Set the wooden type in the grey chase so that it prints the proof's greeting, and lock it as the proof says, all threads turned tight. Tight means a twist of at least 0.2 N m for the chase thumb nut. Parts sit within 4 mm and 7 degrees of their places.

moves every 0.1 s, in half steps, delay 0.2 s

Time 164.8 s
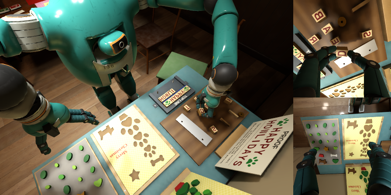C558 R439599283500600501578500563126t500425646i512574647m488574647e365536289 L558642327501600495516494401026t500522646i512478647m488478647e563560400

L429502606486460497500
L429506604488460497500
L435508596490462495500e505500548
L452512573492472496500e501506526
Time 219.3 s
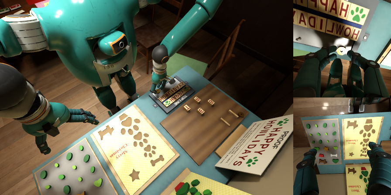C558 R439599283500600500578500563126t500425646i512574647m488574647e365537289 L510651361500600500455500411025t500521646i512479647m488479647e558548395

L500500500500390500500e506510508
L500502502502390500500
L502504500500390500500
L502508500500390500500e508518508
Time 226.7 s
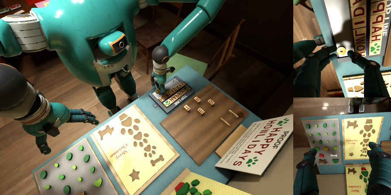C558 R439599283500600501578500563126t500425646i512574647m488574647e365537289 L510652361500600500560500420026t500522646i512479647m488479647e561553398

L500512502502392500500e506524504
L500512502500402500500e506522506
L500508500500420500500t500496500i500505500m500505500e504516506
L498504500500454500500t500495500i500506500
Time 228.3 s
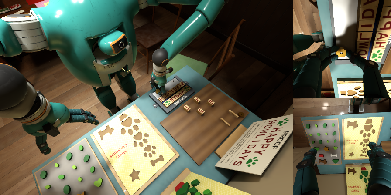C558 R439599283500600501578500563126t500425646i512574647m488574647e365537289 L510655361500600500547500412017t500518645i512483647m488484647e560555396

L500500500500612500500t500494498i500506498m500505498e489480487
L500500500500614500500t500493498i500507498
L500500500498612500500t500492497i500507498m500506498e489480489
L500500500498610500500t500491497
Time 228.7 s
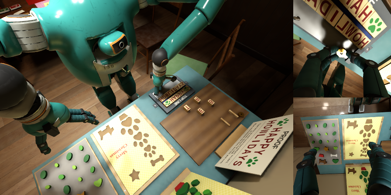C558 R439599283500600500578500563126t500425646i512574647m488574647e365537289 L510655361500600500465500406017t500518645i512484647m488484646e558551394

L500500500500610500500
L500500500500612500500e487482489
L500500500498612500500
L500500500498612500500e485480489
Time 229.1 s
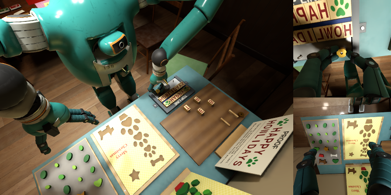C558 R439599283500600500578500563126t500425646i512574647m488574647e365537289 L510655361500600500404500473017t500518645i512484647m488484646e555546391

L500500500500612500500
L500500500500614500500t500493498i500506498m500505499
L500500502500612502500t500494498i500505498m500503499e485482489
L500500502500612502500t500493498m500504499
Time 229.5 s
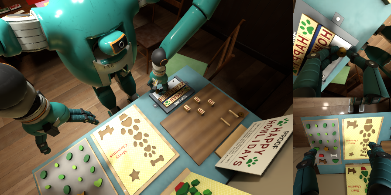C558 R439599283500600501578500563126t500425646i512574647m488574647e365536289 L510655361500600500416500554017t500518645i512484647m488484646e552542388

L502500500500612500500t500494498
L502500500498612500500e500500500
L500500500498612500500
L502500502500612500500
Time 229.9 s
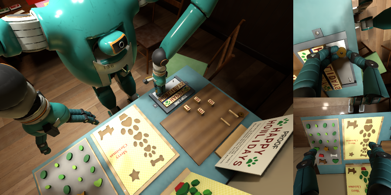C558 R439599283500600501578500563126t500425646i512574647m488574647e365536289 L510655361500600500473500596017t500518645i512483647m488484647e550539387

L502500502500610500500
L500500500500598500500
L500500500500580500500t500493498i500507498m500505498
L500500502500548500500t500494498i500506498m500504498
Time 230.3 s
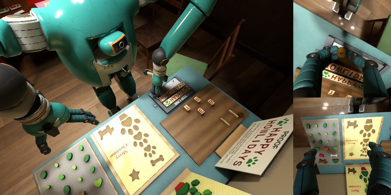C558 R439599283500600501578500563126t500425646i512574647m488574647e365537289 L510655361500600500559500581017t500518645i512483647m488484647e548537385

L500500502
Li500507498m500505498
Lt500493498
L500500502500500500500t500495498i500506498m500505499
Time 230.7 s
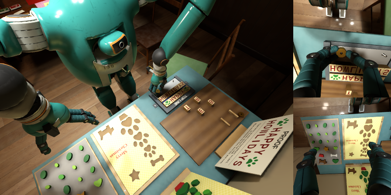C558 R439599283500600501578500563126t500425646i512574647m488574647e365537289 L510655361500600500575500566018t500518646i512482647m488483647e547537384

Lt500498500i500502500m500502500
Lt500501500i500499500m500499500
Lt500502500i500498500m500498500
L500500500500496500500t500503500i500497500m500497500
L500498500500468500500e500498502
L500494500500436500500
L498490500500412500500
L498488500502396500500e515506513
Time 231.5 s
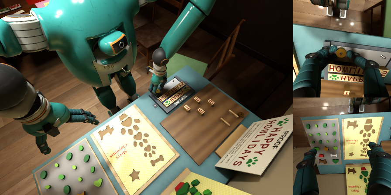C558 R439599283500600500578500563126t500425646i512574647m488574647e365536289 L510654361500600500563500578024t500521646i512479647m488480647e548537386

L500488500502390500500t500501500e511502513
L498490500500390500500e511506513
L498494498500388500500e513508513
L498500500502388500500
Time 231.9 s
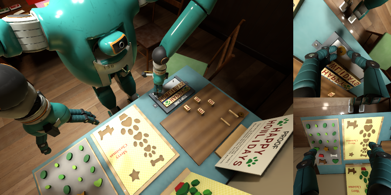C558 R439599283500600500578500563126t500425646i512574647m488574647e365536289 L510652361500600500491500600025t500521646i512479647m488480647e551538389

L500500498500390500500
L500500498500390500500e510512507
L498500500500390500500
L498500498500390498500
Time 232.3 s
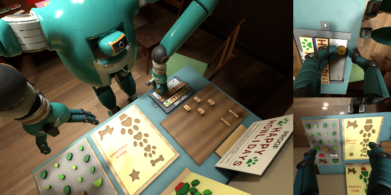C558 R439599283500600501578500563126t500425646i512574647m488574647e365537289 L510651361500600500427500568025t500522646i512479647m488480647e553541390

L500500498502390500500e506512508
L502500498502390500500
L502498498500388500500
L500502500500388500500e510516507
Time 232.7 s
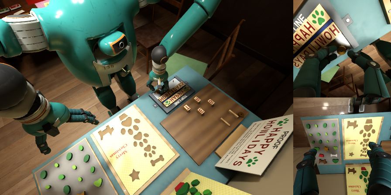C558 R439599283500600500578500563126t500425646i512574647m488574647e365536289 L510651361500600500402500483025t500522646i512479647m488480647e555544392

L500500498500390500500
L500500498500390500500e506512506
L502500500500390500500
L502500500502390500500e506512508
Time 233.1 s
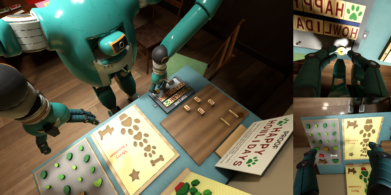C558 R439599283500600501578500563126t500425646i512574647m488574647e365537289 L510652361500600500447500415025t500522646i512479647m488480647e558547394

L502500500502390500500
L502500498500390500500e506514508
L500506502500390500500
L500508502500390500500e506520506
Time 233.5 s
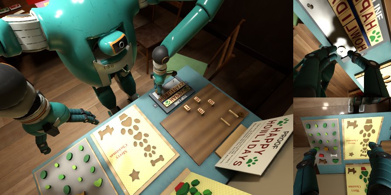C558 R439599283500600500578500563126t500425646i512574647m488574647e365537289 L510651361500600500527500404025t500522646i512479647m488480647e559550396

L502510502502388500500e506520506
L502512500502392500500e506522506
L500512500500404500500e506522506
L500508500500422500500t500495500i500506500m500505500e506518506
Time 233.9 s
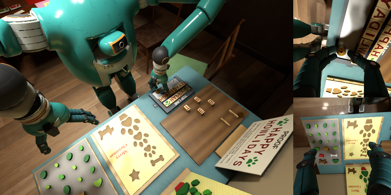C558 R439599283500600500578500563126t500425646i512574647m488574647e365536289 L511653361500600500589500455025t500522646i512479647m488480647e561555398

L500504500500456500500m500506500
L500500500500486500500t500495500i500507500m500506500
Lt500499500i500503499m500501500
L500500500500506500500t500495498i500505498m500503498
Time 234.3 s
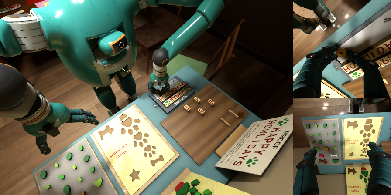C558 R439599283500600501578500563126t500425646i512574647m488574647e365537289 L511655361500600500600500499020t500519646i512482648m488483647e562558398

L500502500500532500500t500492497i500507497m500506498
L500500500500562500500t500490496i500509497m500507497
L500500500500586500500t500492497i500507497m500505498e493482490
L500500500500602500500t500494498i500506498m500504499
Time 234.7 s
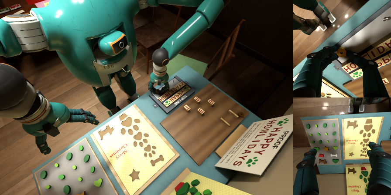C558 R439599283500600500578500563126t500425646i512574647m488574647e365537289 L510655361500600500599500489018t500518646i512482647m488484647e561557398

L500500500498610500500t500493498i500507498e491480488
L500500500498610500500
L500500500500610500500t500494498i500506498
L500500500500612500500t500493497i500507498m500505498e489480489
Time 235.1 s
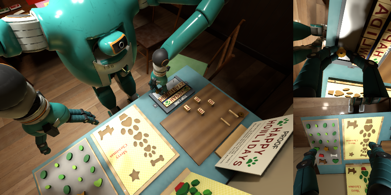C558 R439599283500600501578500563126t500425646i512574647m488574647e365537288 L510655361500600500560500420017t500518646i512483647m488484647e560553395

L500500500498612500500t500492497m500506498
L500500500498610500500t500491496i500508497e489480489
L500500500500610500500t500491497
L500498500500610500500
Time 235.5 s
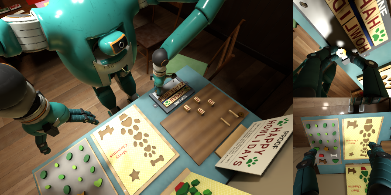C558 R439599283500600500578500563126t500425646i512574647m488574647e365536289 L510655361500600500491500400017t500518645i512483647m488484647e558550393

L500498500498610500500e487480489
L500500500498610500500
L500500500498610500500
L502498500498612500500e485480489
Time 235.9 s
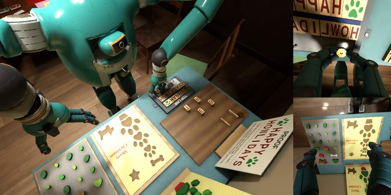C558 R439599283500600501578500563126t500425646i512574647m488574647e365537289 L510655361500600500421500439017t500518646i512483647m488485647e555546391

L502498500500610500500t500492497i500507498m500505498
L500500500500610500500t500491497
L500500500498612500500e483480489
L500498500498612500500t500491496
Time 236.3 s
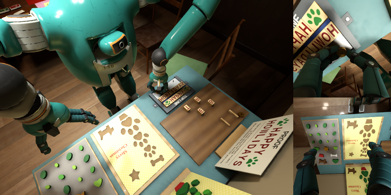C558 R439599283500600501578500563126t500425646i512574647m488574647e365537289 L510655361500600501404500527017t500518646i512483647m488485646e552542388

L500500500500610500500e494492496
L500500500500610500500t500492497i500506498m500504499e504502502
L502498500500610502500t500492497i500507498m500505498
L502498500500612502500t500491497e504502504
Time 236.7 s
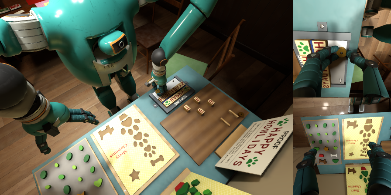C558 R439599283500600501578500563126t500425646i512574647m488574647e365536289 L510655361501600500447500585017t500518645i512483647m488485646e550540386

L500498500500612500500t500492498
L500500500498608500500t500494498i500506498m500503499
L500498500500598500500
L500498502500578500500
